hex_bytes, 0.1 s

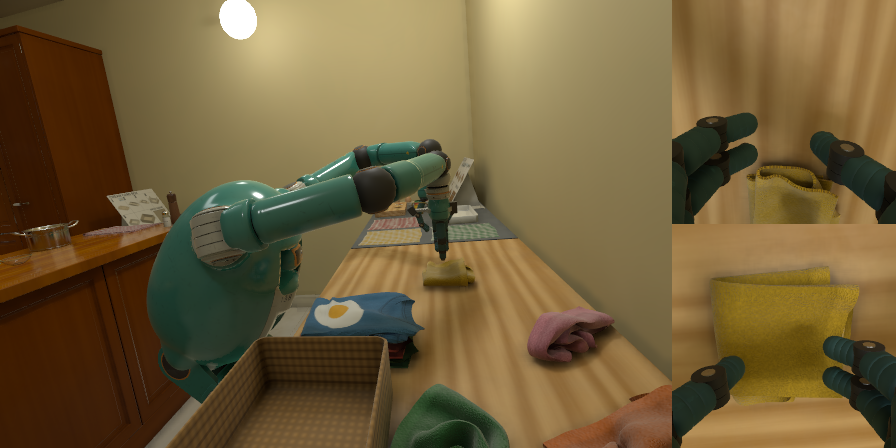R 258 289 965, 1 100 5, 24 -5 97, 52, tips 0 -35 146, 12 34 147, -12 34 147. L 285 256 1130, 0 100 0, 97 0 -24, 35, tips 0 26 145, 12 -26 147, -12 -25 147. Base. Camera 1156, -2 18 98, 99 12 0

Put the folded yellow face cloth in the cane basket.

7FA78781B7967FA7FD95C800800800800800800800800800800800800800800800B9A800800800800800800800800800800800800
